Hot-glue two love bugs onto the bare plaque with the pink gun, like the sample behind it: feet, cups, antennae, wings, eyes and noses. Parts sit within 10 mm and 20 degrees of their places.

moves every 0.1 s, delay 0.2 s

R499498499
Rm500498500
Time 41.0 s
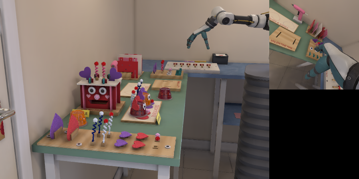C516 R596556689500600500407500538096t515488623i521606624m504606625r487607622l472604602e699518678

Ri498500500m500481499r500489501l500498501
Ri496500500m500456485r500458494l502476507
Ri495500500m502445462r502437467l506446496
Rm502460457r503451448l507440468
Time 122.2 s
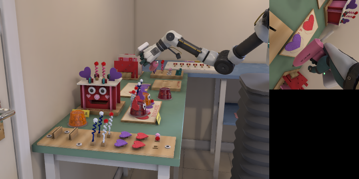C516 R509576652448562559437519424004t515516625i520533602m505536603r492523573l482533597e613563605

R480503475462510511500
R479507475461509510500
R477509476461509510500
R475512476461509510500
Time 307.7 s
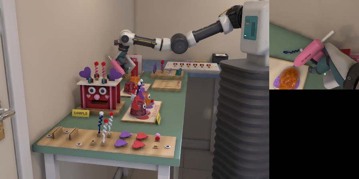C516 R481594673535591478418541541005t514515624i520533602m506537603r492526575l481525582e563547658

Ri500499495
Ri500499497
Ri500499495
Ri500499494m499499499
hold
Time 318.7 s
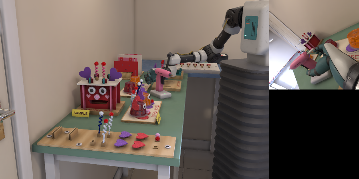C516 R530587619507508401401493492076t515501624i521592626m504592625r487592621l474590609e620567702

Rt500499500i499502500m500494499r500499500
Rt500494500i497507500m500474491r500483497l501492502
Rt500490500i495511499m501459473r501457480l504466500
Rt500489499i495510498m502463459r502454460l507447480
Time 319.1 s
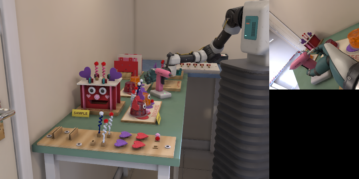C516 R530587618508507401401493492075t515500625i521594626m504588624r487591621l473594608e620567702

Ri497506498m502479461r502470451l505457457
Rm501493478l502481457
Rm500498491r501498486l499499473
Rt500499500r501500496l500501493
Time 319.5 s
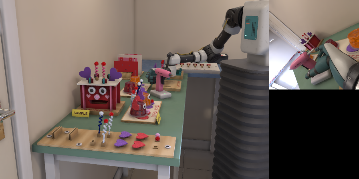C516 R530586618508507401401493492071t515489623i516605624m506545583r489542581l479540587e620567702

Rm500500499l501500498
R495496506504499499500t500515501i499489501r500500499l501501498
R484489521512496496500t500512501i499488501
R470478538522495495500t500513500i500487500
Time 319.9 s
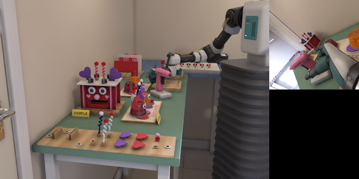C516 R530586618508507401401493492071t515488623i515604624m506544575r490540567l479538562e620567702

R458465551530497495500t500512500i500489500
R454463548531498497500t500514500i500488500
R458473533527496499500t500514500i500488500
R461491520523493500500t500511500i500488500
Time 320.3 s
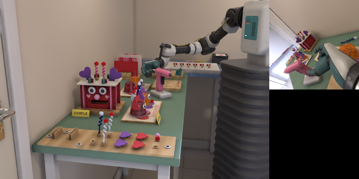C516 R520581631513530406401501486046t515505624i515588625m506544575r490540566l479539560e611553711

R460507519523490501500t500509500i500488500
R457516525525489502500t500508500i500489500
R452519535527491504500t500508500i500494500
R448520542529494507500t500503500i500497500
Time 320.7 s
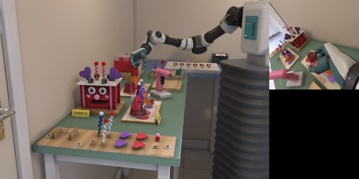C516 R502577645521563425403507478021t515521624i515571626m506544574r490540566l479539560e593558696

R447523532531494511500
R449529510532490516500t501504499i501493499m500500499r500500499l500500499
R461536489527488515500t500501500i500498500m500500499r499500500l500499500
R479541481519490511500t501506499i501494499m500500499r500500499l500500499
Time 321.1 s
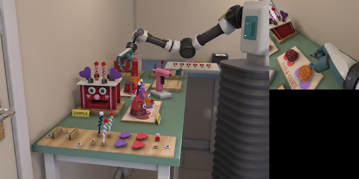C516 R485585659520584450404507473014t515526624i515567626m506544574r490540566l479539560e577556681

R495540483510495506500t500500501i499503500m500500501r500500501l500500501
R502532489504498503500t500499500m500500501
R503519495
R502507497t500499500
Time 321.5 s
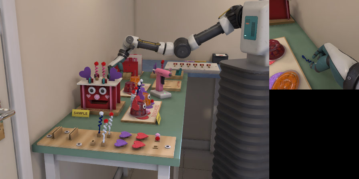C516 R474601655512596476407503462008t515530624i516562625m506543574r490540566l479539559e569554664

Rl500500499
hold
R502498499
Rt500505500i501496500
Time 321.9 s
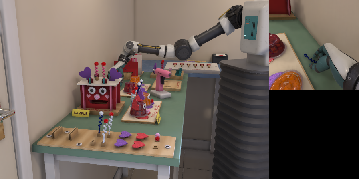C516 R474606654512597477407502462012t515528624i515565625m506544575r490540567l478539560e569556662

R502501500
R501502500t500505500i500496500
Rt500504500i500496500
R502500499t500505500i500496500
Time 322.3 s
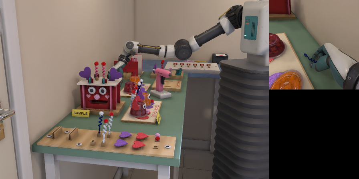C516 R474607654511597477407502462006t515532624i516562625m506544574r490540567l478539559e569556662

Ri500496500
Rt499506499i500495500
Rt500504499i501498499r500500499
R502498499t500508497i501493497m500500498r500500498l501500499
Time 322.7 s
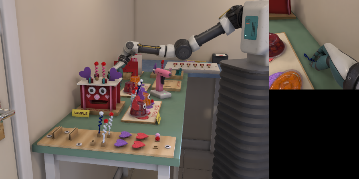C516 R474606654511597477407502462002t515534625i516558626m506544574r490540567l478539559e569555662

R502487499t501513496i502489496m500500497r500500497l501500497
R502474501501498502500t501514496i502488496m500500497r500500497
R503467506506492508500t501511497i502490497m500500497r500500497l501501497
R506470512512484515500t501506498i501494498m500500497r500500497
